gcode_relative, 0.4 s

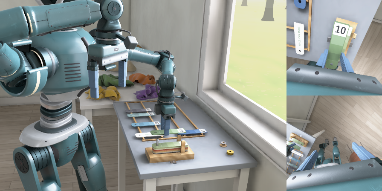R 377 -179 412, 0 0 -100, 0 -100 0, 110. L 341 240 111, 0 0 -100, 70 -71 0, 39. Base. Camera 869 -810 668, -49 81 -33, 85 53 3

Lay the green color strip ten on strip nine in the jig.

T2 G91 G1 X16.1 Y-13.7 Z-6.6 A0.1 B0.3 C0.0 S33.0
